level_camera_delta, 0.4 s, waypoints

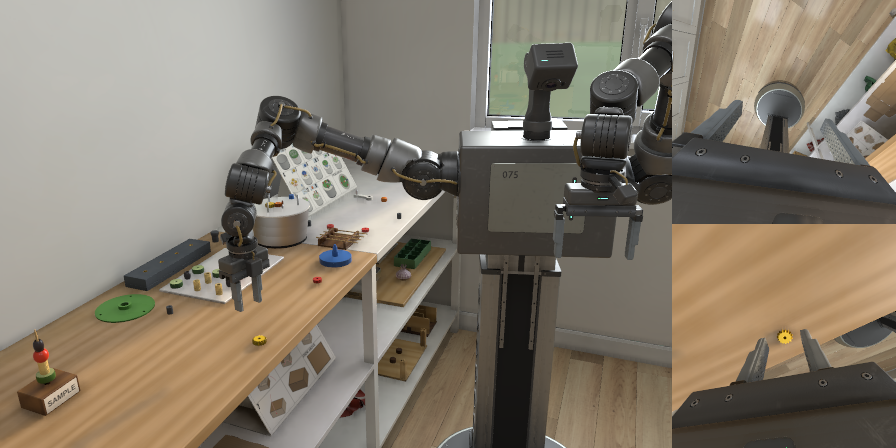R -231 648 1268, 0 100 1, 66 -1 75, 45. L 444 443 1013, 0 100 0, -99 0 17, 110. Base. Camera 743, -1 34 94, 100 4 0

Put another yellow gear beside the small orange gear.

R522539475499523500500 L500500499 B500500500
